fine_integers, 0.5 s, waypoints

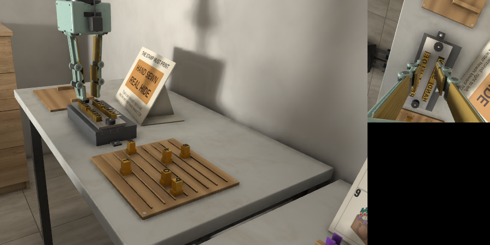R 761 394 95, -1 -2 -100, 97 22 -1, 33. Camera 450 -512 369, 55 75 -36, 82 -57 6
76059,39402,9529,19551,24516,-243,3315

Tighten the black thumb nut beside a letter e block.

76025,45445,8483,14360,27933,-73,3316
